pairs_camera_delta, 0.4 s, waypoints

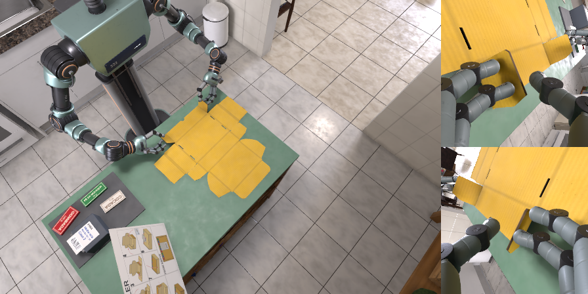R -284 -31 1297, 76 -21 62, -5 93 37, 21, tips 0 -24 146, 12 23 147, -12 6 141. L -85 -244 1389, -32 94 12, -69 -14 -71, 22, tips 0 24 146, 12 -23 147, -12 -7 142. Base. Camera 1251, -1 -41 -91

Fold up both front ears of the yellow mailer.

R: position x=+35 y=-37 z=+19 rotation rx=+0.2 ry=+0.2 rz=-0.2 grip=+6 thumb thumb_x=+0 thumb_y=+0 thumb_z=+0 index index_x=+0 index_y=+0 index_z=+0 middle middle_x=+0 middle_y=+12 middle_z=+5 | L: position x=-36 y=+39 z=-14 rotation rx=-0.2 ry=-0.1 rz=+0.1 grip=+5 index index_x=+0 index_y=+0 index_z=+0 middle middle_x=+0 middle_y=-11 middle_z=+4 | base forward=+0 left=+0 turn_left=+0.0
